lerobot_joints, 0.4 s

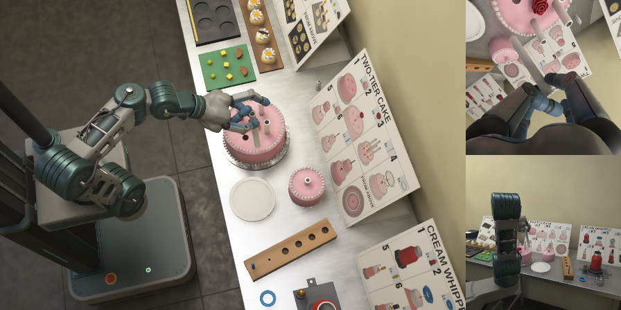R joints 44 -87 -21 128 39 27 0, 565 -23 1086, 77 -5 -63, 63 20 75, 14, tips 0 28 121, 16 0 161, 0 62 157, -16 0 161. Torso joints 526. Base. Camera 471 -631 2286, 2 40 -92, 97 -21 -7
{"j1.pos": 44.4, "j2.pos": -87.3, "j3.pos": -21.1, "j4.pos": 127.9, "j5.pos": 39.2, "j6.pos": 26.8, "j7.pos": -0.3, "grip.pos": 9, "thumb_x.pos": 0.0, "thumb_y.pos": 28.5, "thumb_z.pos": 120.8, "index_x.pos": 15.7, "index_y.pos": 0.0, "index_z.pos": 160.5, "middle_x.pos": 0.0, "middle_y.pos": 61.9, "middle_z.pos": 157.5, "ring_x.pos": -16.1, "ring_y.pos": 0.0, "ring_z.pos": 160.6, "t1.pos": 525.7, "forward.pos": 0.0, "left.pos": 0.0, "turn_left.pos": 0.0}

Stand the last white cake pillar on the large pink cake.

{"j1.pos": 43.2, "j2.pos": -101.8, "j3.pos": -17.7, "j4.pos": 131.4, "j5.pos": 47.2, "j6.pos": 25.1, "j7.pos": 6.0, "grip.pos": 9, "thumb_x.pos": 0.0, "thumb_y.pos": 28.6, "thumb_z.pos": 120.7, "index_x.pos": 4.9, "index_y.pos": 0.0, "index_z.pos": 155.8, "middle_x.pos": 0.0, "middle_y.pos": 62.0, "middle_z.pos": 157.4, "ring_x.pos": -5.1, "ring_y.pos": 0.0, "ring_z.pos": 155.8, "t1.pos": 526.6, "forward.pos": 0.0, "left.pos": 0.0, "turn_left.pos": 0.0}
